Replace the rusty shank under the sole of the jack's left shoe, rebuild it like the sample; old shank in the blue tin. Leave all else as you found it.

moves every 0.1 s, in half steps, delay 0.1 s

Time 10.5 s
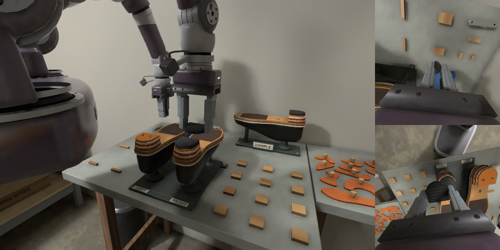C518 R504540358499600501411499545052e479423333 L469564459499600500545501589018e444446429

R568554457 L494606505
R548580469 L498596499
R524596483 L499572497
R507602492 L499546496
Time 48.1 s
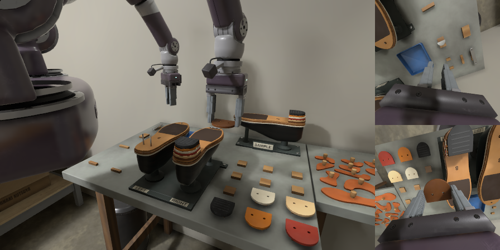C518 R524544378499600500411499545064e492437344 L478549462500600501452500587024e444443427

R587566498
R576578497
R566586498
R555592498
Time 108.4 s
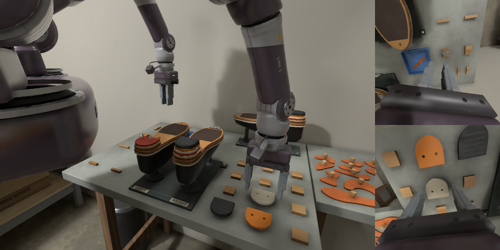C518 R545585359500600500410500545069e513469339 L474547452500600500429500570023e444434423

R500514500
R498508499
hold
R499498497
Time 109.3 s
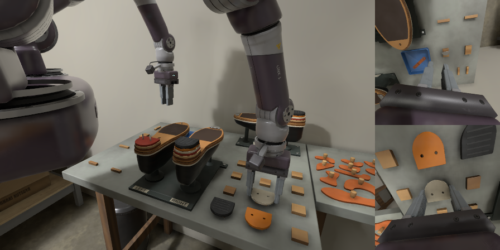C518 R546588359501600500411500545057e513472340 L474547452500600500429500570023e444434423

R498492499500500500490
R498478499500500500490
R496452499
R489420501
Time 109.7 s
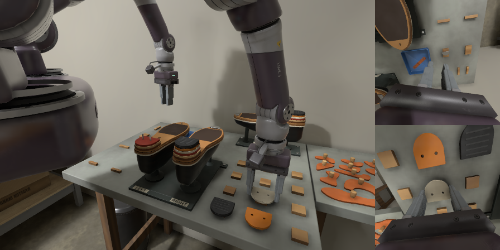C518 R546585359500600500411500545057e512468339 L474547452500600500429500570023e444434423

R475400505
R460394506
R446396510
R437402514
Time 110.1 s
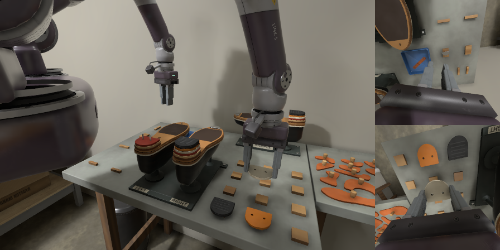C518 R541567360501600500411501545057e507453338 L474547452500600500429500570023e444434423

R428412517
R416422520
R404436520
R395452521
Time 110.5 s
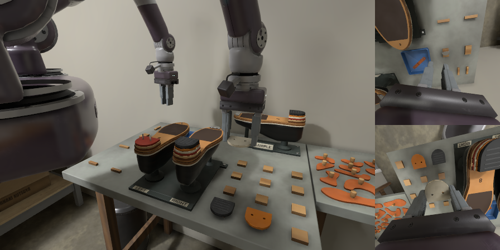C518 R527549364501600500411501545057e493436337 L474547452500600500429500570023e444434423

R390468524
R387480525
R385490525
R385494525
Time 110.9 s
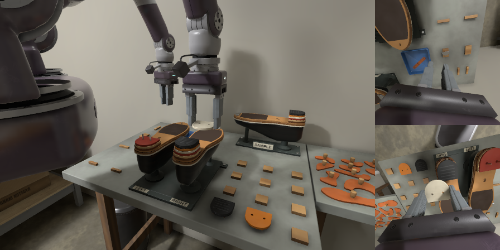C518 R504541370502600500411501545057e478428338 L474547452500600500429500570023e444434423

R385496525
R383498524
R395512521
R413536517499498504500
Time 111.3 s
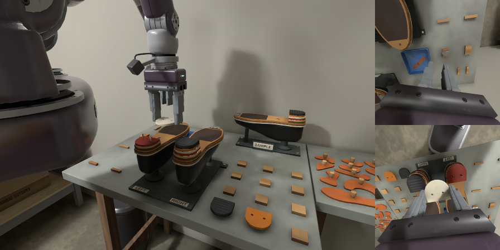C518 R480541376502600500411501545057e465425341 L474547452500600500429500570023e444434423

R442546511
R474538504
R494522498
R499510496
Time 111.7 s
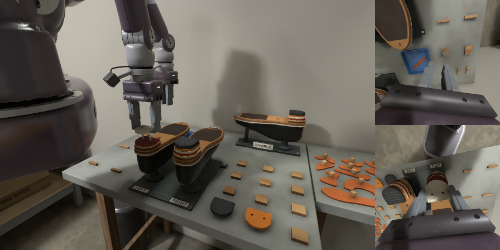C518 R468548380500600499410500545057e460430347 L474547452500600499429500570023e444434423

hold
hold
hold
hold
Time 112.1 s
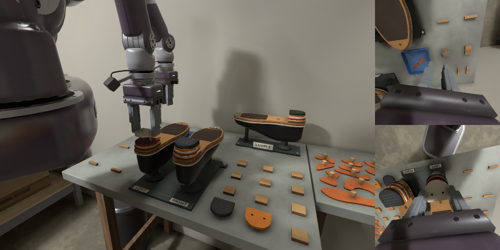C518 R468550379500600500410500545057e460431348 L474547452500600500429500570023e444434423

R500500500
R501504498
R499506497
R499510497
R499510497
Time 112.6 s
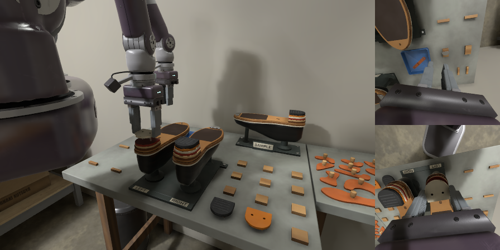C518 R468551380500600500410500545057e461432349 L474547452500600500429500570023e444434423

R501506498
hold
hold
R499508497
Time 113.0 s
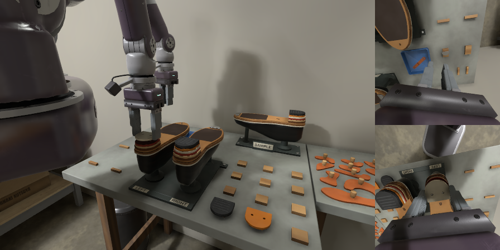C518 R468552380500600499410500545057e461433350 L474547452500600500429500570023e444434423

R499516497
R499512497
R499504497500502500513
hold
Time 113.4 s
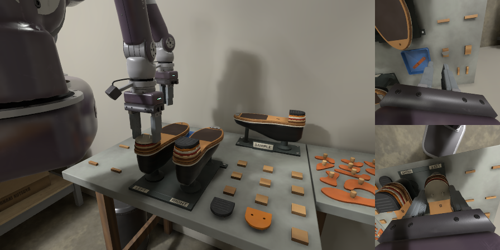C518 R468555380500600500410500545057e461435351 L474547452500600500429500570023e444434423

hold
hold
R501494496
R501470498
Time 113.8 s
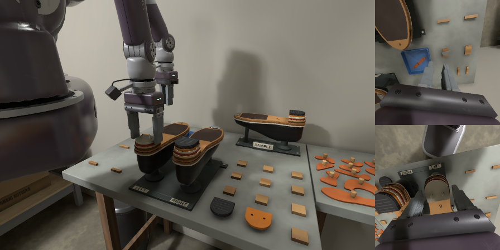C518 R468555380500600499411500545070e461435351 L474547452500600499429500570023e444434423

R504446495
R524438483
R552442468503498499500
R577464455
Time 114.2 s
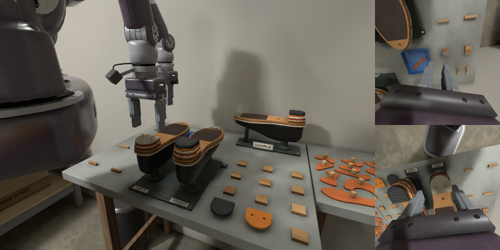C518 R473543376500600501411500545070e463426342 L474547452500600499429500570023e444434423

R590488449500500500500
R595500446
R594502448
R595504446
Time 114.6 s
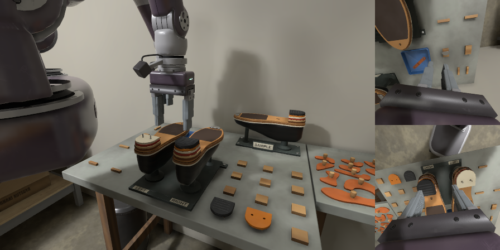C518 R490542367499600501411499545070e470425337 L474547452500600499429500570023e444434423

R595508446
R595516446
R592526447499500497497
R587542450
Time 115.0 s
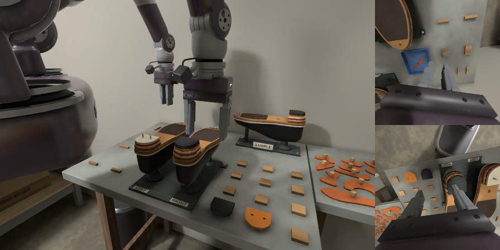C518 R512545354499600501411499545070e485428331 L474547452500600500429500570023e444434423

R580554454
R572568458
R565578462
R555588467
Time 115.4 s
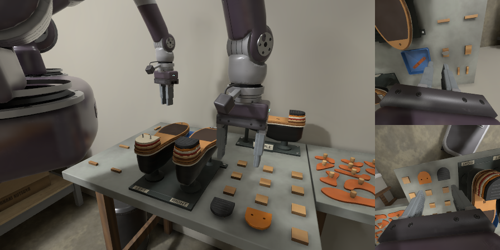C518 R526556346499600500411499545067e496436330 L474547452500600500429500570023e444434423

R547592471
R534592477
R524588484
R511570491
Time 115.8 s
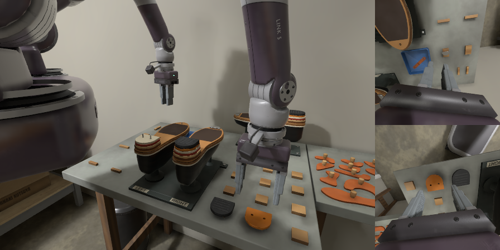C518 R535578341499600500410499545067e511457330 L474547452500600500429500570023e444434423

R504544495
R499520497
hold
hold
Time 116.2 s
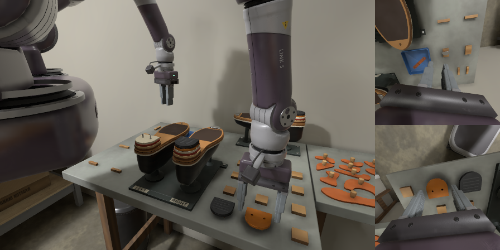C518 R536584340500600500411500545067e513462330 L474547452500600500429500570023e444434423

hold
R499508497
R501516498
R501518498501500498500
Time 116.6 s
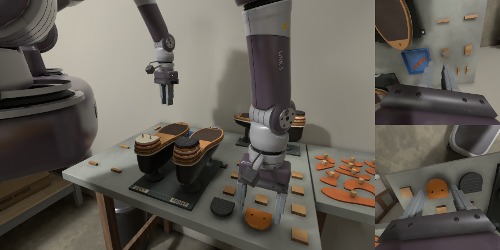C518 R536585340500600500411500545067e513463330 L474547452500600500429500570023e444434423

R500514500
R498508499
hold
hold
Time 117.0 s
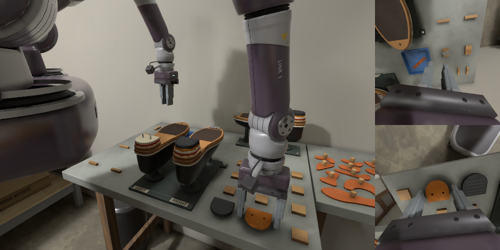C518 R536588340500600500411500545067e513466330 L474547452500600500429500570023e444434423

R499498497500500500460
R499500497500500500460
R498500499500500500460
R498500499500500500490
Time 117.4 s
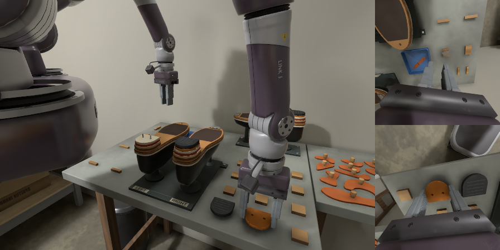C518 R536588340500600500411500545055e513466330 L474547452500600500429500570023e444434423

R498496499500500500490
R498484499500500500490
R498466499
R493438502
R488412505
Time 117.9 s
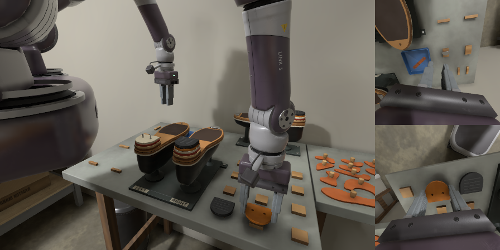C518 R536583340500600500411500545055e513463330 L474547452500600500429500570023e444434423

R473398512
R460396519
R450400526
R442406532
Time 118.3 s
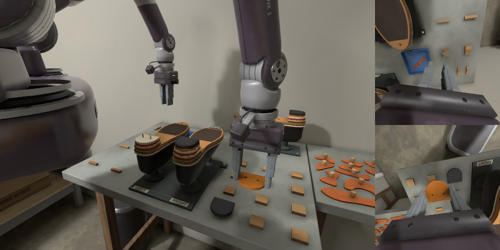C518 R528560344501600500411501545055e500441329 L474547452500600500429500570023e444434423

R430418537
R422428542
R412442548
R405458550
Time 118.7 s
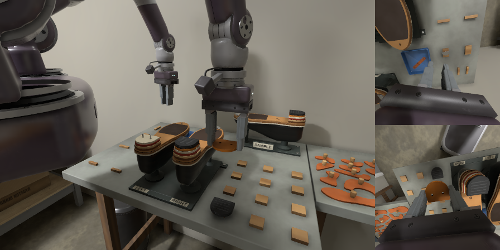C518 R513544354502600500411502545055e484428330 L474547452500600500429500570023e444434423

R400476550
R400486552
R398492552
R397496553
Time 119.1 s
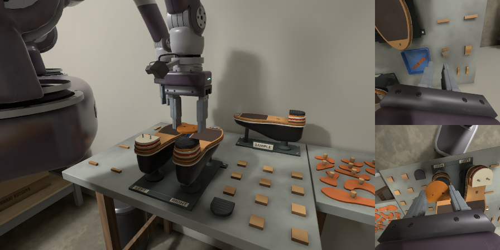C518 R495541364502600500411502545055e475425334 L474547452500600500429500570023e444434423

R395498553
R398502552
R415522544
R435542534
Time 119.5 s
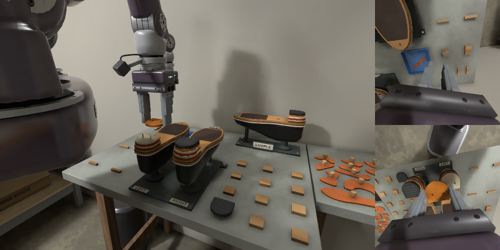C518 R474541376502600500411502545055e463425340 L474547452500600500429500570023e444434423

R463542518
R486530504501500503500
R496516499
hold
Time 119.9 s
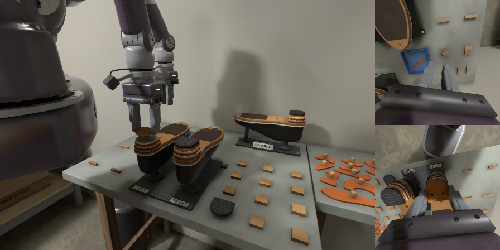C518 R468550379500600500411500545055e460431348 L474547452500600500429500570023e444434423

hold
hold
hold
R501500498
R501504498
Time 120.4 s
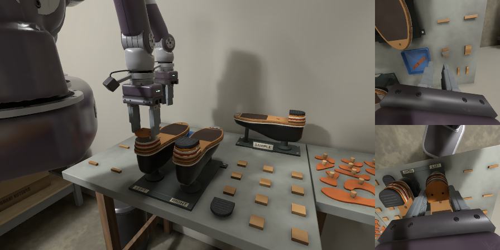C518 R467550379500600500411500545055e460431348 L474547452500600500429500570023e444434423

R501508498
R499510497
R499510496
R499506497
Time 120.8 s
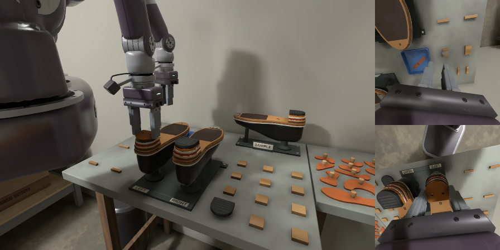C518 R468552379500600500411500545055e461433349 L474547452500600500429500570023e444434423

hold
hold
hold
R499502496 L499500497502506501506
R499506496 L498506499502512501500
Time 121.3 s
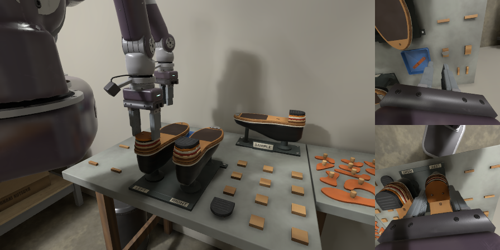C518 R468552379500600500411500545055e461433349 L474547452500600500429500570023e444434423

R501506498 L495514503500520500500
R501502498500500500512 L494520506500528500500
L494522506500534500500
L494522506500536500500
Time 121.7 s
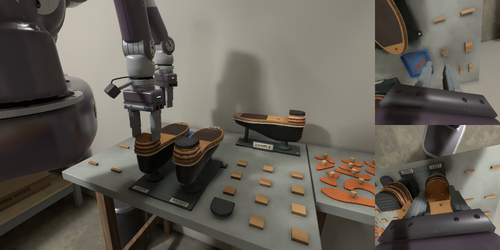C518 R468554379500600500411500545067e461434350 L473551453500600500442500581029e445437425

R499498497 L494524506500538500500
R499494497 L494524506501536498500
R499474497 L492524506501536498500
R504454495 L492524506500536500500
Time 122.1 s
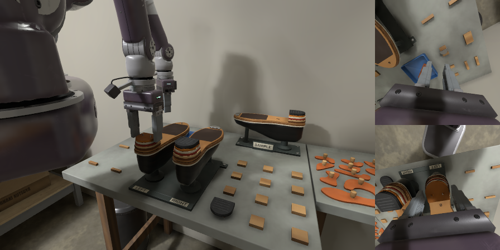C518 R468553379500600500411500545067e460432349 L472556455500600500466500594029e446441428

R527444481 L494524505502536501500
R553446466 L494524505502536501500
R576466453 L494522505500536500500
R589488444 L494522506500536500500
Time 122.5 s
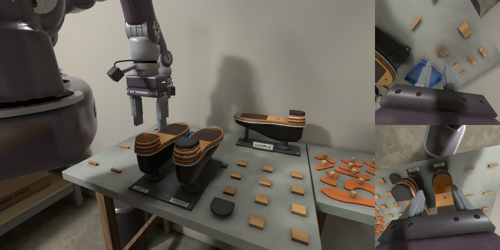C518 R473543376500600501411500545067e463426342 L471561457500600500490500599029e446444430

R596500442 L494522506501536498500
R596502442 L494522506501536498500
R595504440 L492520504500536500500
R595506440 L495518503502536501500
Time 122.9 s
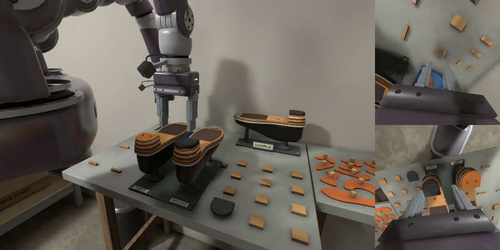C518 R495542363499600501411499545067e476425333 L469567459500600499520501598029e447449434

R592518441 L497518501502536501500
R586536447 L497522503500534500500
R563564459 L494546506500522500500
R538590474 L491570508
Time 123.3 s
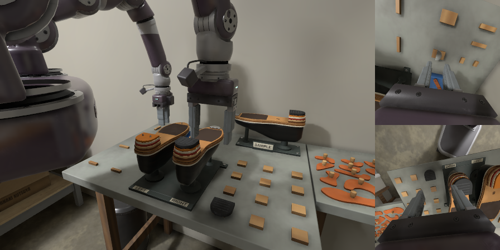C518 R511546352499600501411499545067e485428330 L469571459500600500542500591029e447452435

R517606486 L494566505
R504610493 L496542501
R499604496 L499518497
R497596495 L499504497
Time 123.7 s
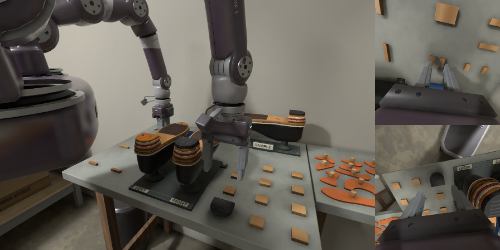C518 R517566349499600500410499545067e497444335 L468584461499600500545501589029e449463438

R495574494
R497548497
R499522497
hold
